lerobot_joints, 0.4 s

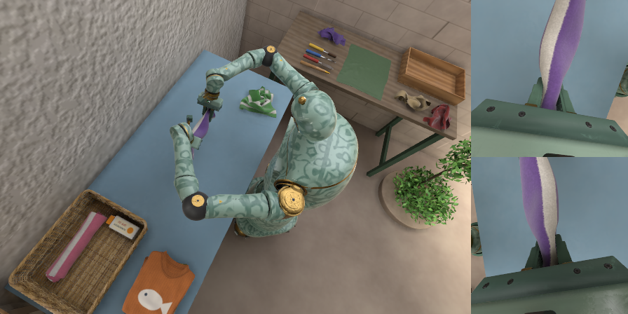R joints 107 35 -99 93 -92 77 -58, 532 -87 185, -1 40 -91, 100 0 -1, 23. L joints 108 31 -100 91 -95 79 -57, 535 74 188, 0 -34 -94, -100 1 0, 23. Torso joints 276. Base. Camera 268 524 1148, 5 -44 -90, -93 -35 12
{"right_j1.pos": 106.7, "right_j2.pos": 34.7, "right_j3.pos": -99.0, "right_j4.pos": 92.9, "right_j5.pos": -92.2, "right_j6.pos": 76.8, "right_j7.pos": -57.5, "right_grip.pos": 21, "left_j1.pos": 108.3, "left_j2.pos": 31.2, "left_j3.pos": -100.0, "left_j4.pos": 91.3, "left_j5.pos": -94.6, "left_j6.pos": 79.3, "left_j7.pos": -56.5, "left_grip.pos": 21, "t1.pos": 275.6, "forward.pos": 0.0, "left.pos": 0.0, "turn_left.pos": 0.0}

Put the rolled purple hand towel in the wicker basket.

{"right_j1.pos": 106.8, "right_j2.pos": 34.6, "right_j3.pos": -99.0, "right_j4.pos": 92.9, "right_j5.pos": -92.3, "right_j6.pos": 76.7, "right_j7.pos": -57.3, "right_grip.pos": 19, "left_j1.pos": 108.2, "left_j2.pos": 31.3, "left_j3.pos": -100.0, "left_j4.pos": 91.3, "left_j5.pos": -94.6, "left_j6.pos": 79.2, "left_j7.pos": -56.6, "left_grip.pos": 19, "t1.pos": 275.6, "forward.pos": 2.0, "left.pos": 35.9, "turn_left.pos": -0.2}
